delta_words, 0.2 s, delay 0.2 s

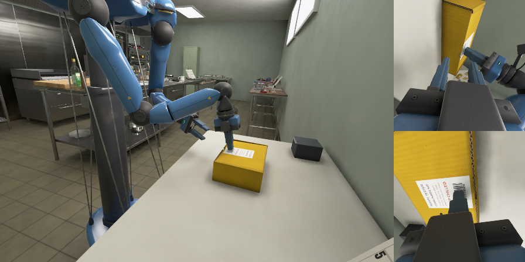R 154 305 726, 22 97 -9, -90 24 37, 0. L 47 292 835, 74 33 -58, 31 -94 -13, 40. Base. Camera 400, 2 32 95, 100 -5 0

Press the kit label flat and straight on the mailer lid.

R left 20 up 51 near 47 tipnear 2 tipright 5 open 40 L right 0 B500500500
